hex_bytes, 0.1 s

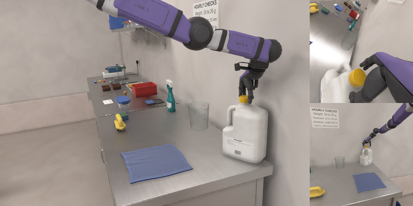R 359 307 997, 0 100 0, 0 0 100, 72, tips 15 4 122, 24 92 122, 7 91 123, -8 29 74, -18 31 67. Base. Camera 579, -2 29 96, 100 8 0

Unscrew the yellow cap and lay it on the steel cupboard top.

8008008008007FF81D3828008008008008008008008008007F680C807800800800800800800
